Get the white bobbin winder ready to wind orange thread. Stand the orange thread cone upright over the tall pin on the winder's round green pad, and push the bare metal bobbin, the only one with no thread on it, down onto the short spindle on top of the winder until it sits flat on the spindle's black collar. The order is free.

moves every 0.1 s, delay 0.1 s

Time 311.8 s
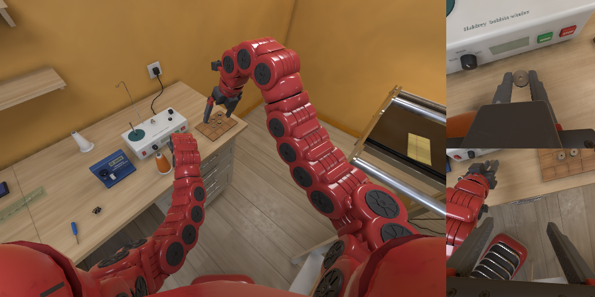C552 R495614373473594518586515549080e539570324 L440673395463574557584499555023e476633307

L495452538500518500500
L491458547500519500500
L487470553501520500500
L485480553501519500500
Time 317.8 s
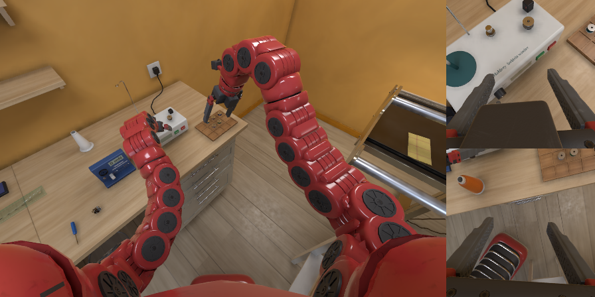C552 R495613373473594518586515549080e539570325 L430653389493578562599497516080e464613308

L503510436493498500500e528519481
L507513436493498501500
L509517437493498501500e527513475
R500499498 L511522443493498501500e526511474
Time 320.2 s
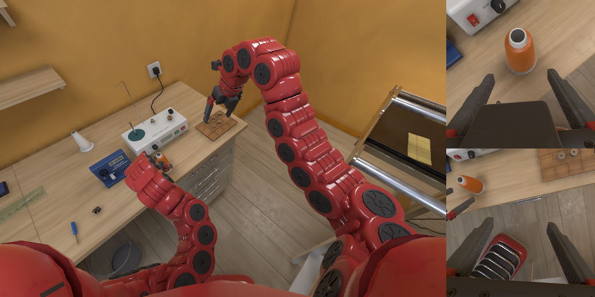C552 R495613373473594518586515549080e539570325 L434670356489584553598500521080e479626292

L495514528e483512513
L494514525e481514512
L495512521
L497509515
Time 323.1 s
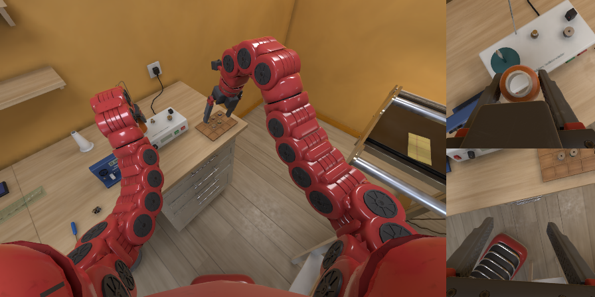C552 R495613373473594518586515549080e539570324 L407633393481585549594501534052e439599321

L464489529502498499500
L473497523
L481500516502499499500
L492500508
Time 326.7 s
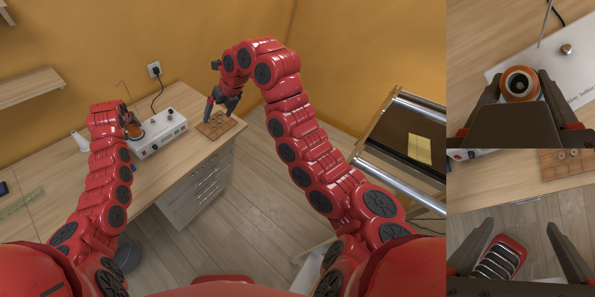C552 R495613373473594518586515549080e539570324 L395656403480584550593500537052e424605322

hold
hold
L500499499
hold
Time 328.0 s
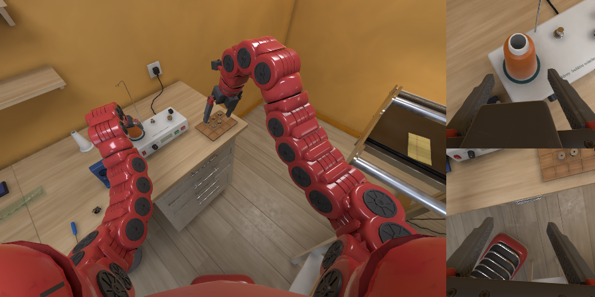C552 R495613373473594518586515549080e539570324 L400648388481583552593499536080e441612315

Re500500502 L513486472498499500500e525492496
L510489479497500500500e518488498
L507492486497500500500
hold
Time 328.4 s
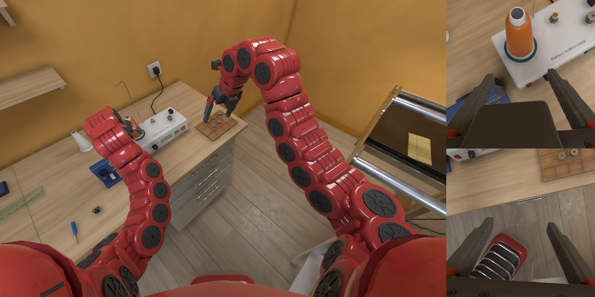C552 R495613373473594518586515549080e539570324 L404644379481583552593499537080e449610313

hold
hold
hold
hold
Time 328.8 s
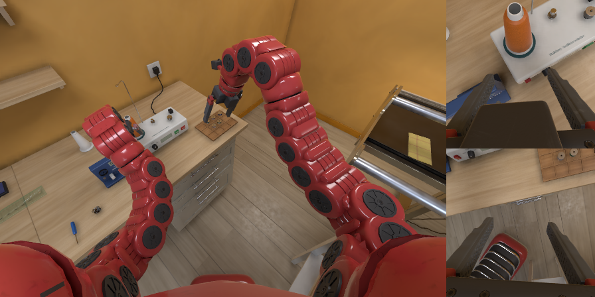C552 R495613373473594518586515549080e539570324 L405643378480584550593500537080e449609313

hold
hold
hold
hold
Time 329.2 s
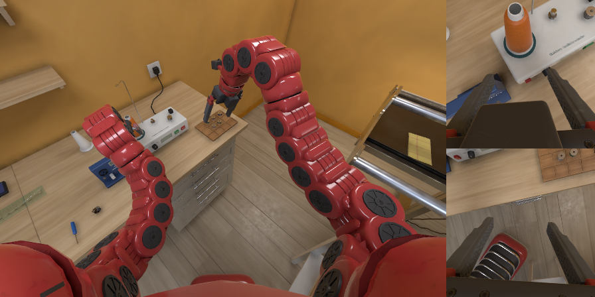C552 R496613373473594518586515549080e539570324 L405643378480584550593500537080e449609313

hold
hold
hold
hold
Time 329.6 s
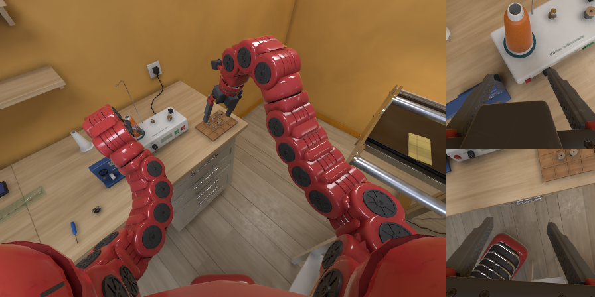C552 R496613373473594518586515549080e539570324 L405643378480584550593500537080e449609313

done
